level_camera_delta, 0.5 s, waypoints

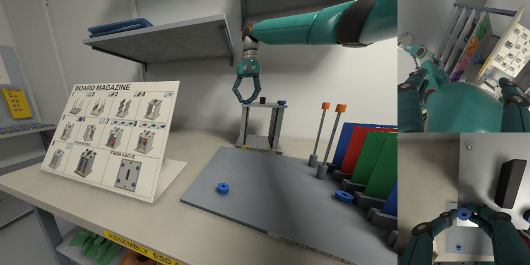R 198 21 575, 0 100 1, 96 0 -28, 15, tips 0 -18 145, 12 13 145, -12 16 146. L -242 146 -363, 21 58 79, -25 -75 62, 126, tips 0 75 145, 12 -74 147, -12 -74 147. Base. Head -46 16. Camera 231, 0 28 96, 100 0 0

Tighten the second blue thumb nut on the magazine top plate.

R500498499500502500517t500491500i500512501m500509500 L500500500 B500500500 E501500
